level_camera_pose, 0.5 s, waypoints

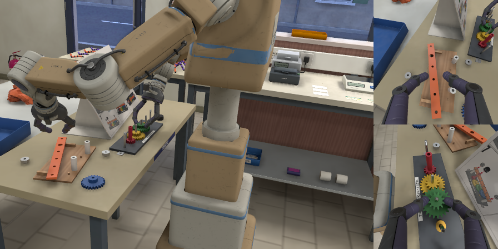R -136 548 1274, -30 78 -54, -88 0 48, 29, tips 0 -22 146, 0 24 146. L -363 464 988, -9 77 63, 99 0 13, 29, tips 0 23 146, 0 -22 147. Base. Camera 594, 3 39 92, 100 -7 0
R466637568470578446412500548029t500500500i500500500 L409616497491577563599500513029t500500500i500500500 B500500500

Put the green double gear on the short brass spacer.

R466638568469578446413499548039t500496500i500504500
